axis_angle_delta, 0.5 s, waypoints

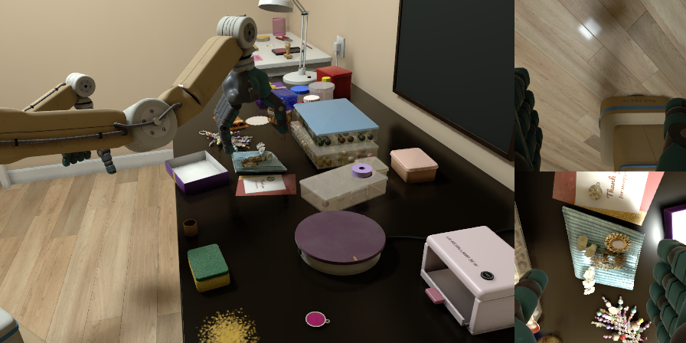R 736 -388 848, 12 -2 -99, -72 69 -10, 132, tips 0 -80 180, 43 77 183, 14 77 183, -14 77 183, -43 77 183. L 645 241 664, -10 0 -100, 0 -100 0, 156, tips 0 97 180, 43 -93 183, 14 -93 183, -14 -93 183, -43 -93 183. Camera -147 -1031 1282, 72 52 -45, 56 -83 -6

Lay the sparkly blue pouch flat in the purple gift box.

right position: 0.6 0.2 -4.7; rotation: 0.17 0.92 -0.36 6.0; gripper: 13.2; thumb: 0.0 0.0 0.0; index: 0.0 0.1 0.1; middle: 0.0 0.1 0.1; ring: 0.0 0.1 0.1; little: 0.0 0.1 0.1
left position: 0.0 0.0 -0.1
